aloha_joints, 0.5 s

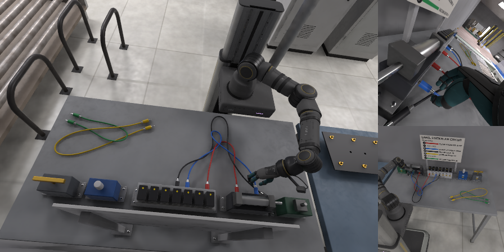R joints -58 86 -92 75 52 76 83, 571 33 64, 17 -1 -99, -6 -100 0, 23, tips 13 23 104, 20 58 105, 5 59 105. Torso joints 539. Base. Camera 806 -312 825, -52 6 -85, -7 99 11
[-1.005, 1.495, -1.598, 1.310, 0.905, 1.331, 1.442, 0.28, 0.013, 0.023, 0.104, 0.020, 0.058, 0.105, 0.005, 0.059, 0.105, 0.539, 0.000, 0.000, 0.000]

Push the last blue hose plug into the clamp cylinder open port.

[-0.901, 1.504, -1.568, 1.158, 0.899, 1.336, 1.428, 0.25, 0.012, 0.022, 0.105, 0.020, 0.056, 0.105, 0.005, 0.056, 0.105, 0.539, 0.000, 0.000, 0.000]
